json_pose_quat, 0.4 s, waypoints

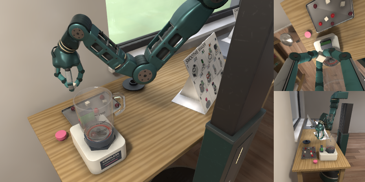R 351 406 280, 2 3 -100, -81 -58 -3, 18, tips 0 -13 150, 17 10 152, -16 9 152. Base. Camera -329 646 742, 62 -51 -59, -65 -76 -2
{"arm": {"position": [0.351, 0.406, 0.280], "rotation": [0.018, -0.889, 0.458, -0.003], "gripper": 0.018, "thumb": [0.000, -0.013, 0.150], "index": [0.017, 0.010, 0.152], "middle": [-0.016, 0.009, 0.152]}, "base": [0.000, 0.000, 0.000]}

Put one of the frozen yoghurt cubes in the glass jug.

{"arm": {"position": [0.254, 0.412, 0.341], "rotation": [0.083, -0.905, 0.418, 0.001], "gripper": 0.003, "thumb": [0.000, -0.011, 0.149], "index": [0.003, 0.006, 0.145], "middle": [-0.002, 0.005, 0.145]}}
